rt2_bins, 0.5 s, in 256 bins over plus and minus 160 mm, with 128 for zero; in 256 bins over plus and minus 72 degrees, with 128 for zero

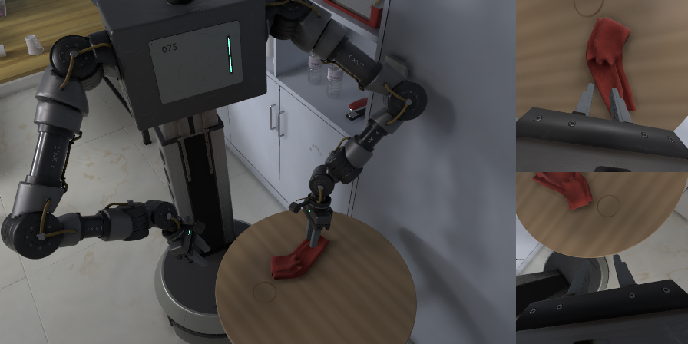R 284 -107 742, 22 42 -88, 89 -47 0, 41. L 344 216 701, 21 -24 -95, -95 17 -25, 29. Base. Camera 1042 -247 1818, -65 28 -70, 42 91 -3

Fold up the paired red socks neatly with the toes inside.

0 128 128 128 128 128 128 161 121 149 126 131 142 74 160 128 128 128
